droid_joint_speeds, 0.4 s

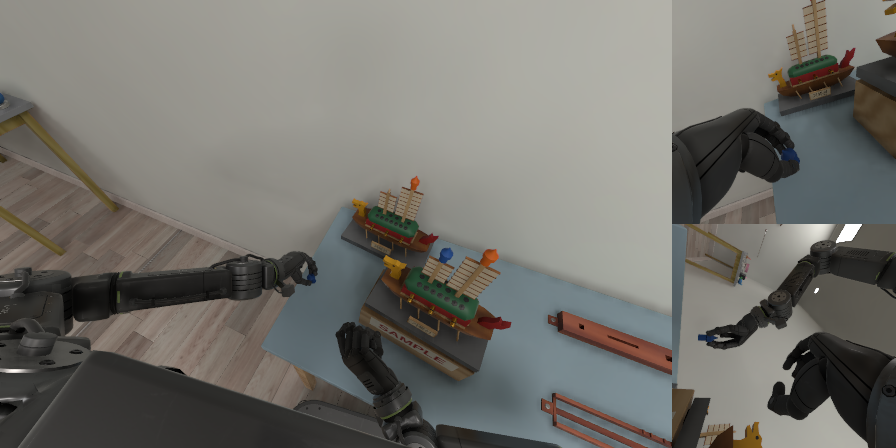R joints 22 39 -101 117 -97 -57 51, 304 17 182, 98 17 -12, -10 88 46, 10, tips 15 23 91, 15 56 92, 5 36 62, -9 34 55, -18 33 50. L joints 24 59 -69 113 3 -30 89, 423 164 77, 6 -42 -91, -99 6 -10, 14, tips 13 -25 105, 20 -51 105, 5 -52 105, -9 -35 47, -18 -35 43. Torso joints 851. Base. Head 15 52. Camera 125 20 714, 59 15 -79, 25 -97 0

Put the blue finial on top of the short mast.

[0.00, 0.00, 0.00, 0.00, 0.00, 0.00, 0.00, 0.87, 0.000, 0.000, 0.000, 0.000, 0.000, 0.000, 0.000, 0.000, 0.000, 0.000, 0.000, 0.000, 0.000, 0.000, 0.000, 0.68, -0.19, -0.39, -0.63, 0.47, 0.89, -0.13, 1.00, 0.000, -0.007, -0.005, 0.000, 0.004, -0.003, -0.002, 0.003, -0.002, 0.001, -0.004, 0.000, 0.000, 0.000, 0.000, 0.000, 0.000, 0.000, 0.000, 0.00, 0.00]
